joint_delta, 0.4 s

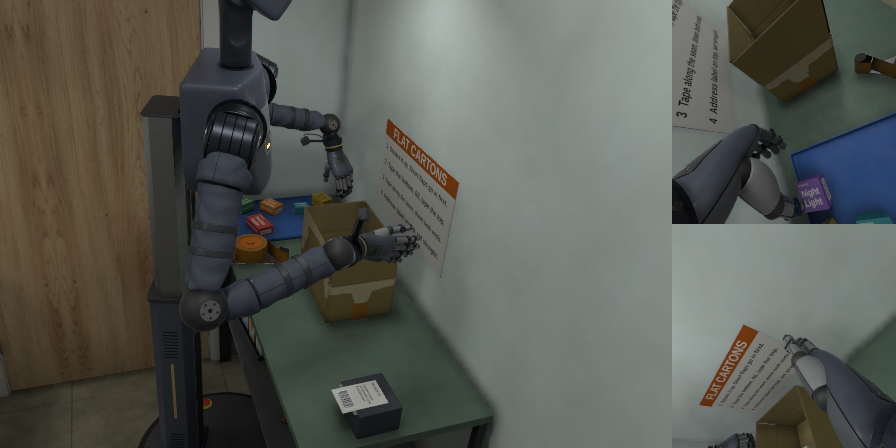R joints -11 33 -19 125 67 -30 63, 410 -48 383, 3 100 -4, 95 -4 -32, 30, tips 56 104 74, 27 143 97, 4 154 102, -18 145 98, -40 125 83. L joints -25 52 20 84 76 -68 -82, 314 560 170, -7 30 -95, -52 80 29, 73, tips 15 -3 124, 21 -90 125, 4 -90 125, -13 -91 121, -28 -92 108. Torso joints 929. Base. Camera 224 -1395 1153, 5 87 -50, 100 -1 8

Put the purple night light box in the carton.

R500500500500501500500500t501500500i500500500m500500500r500500500l500500500 L575499411365468559277499t500500500i500500500m500500500r500500500l500499500 B500500500
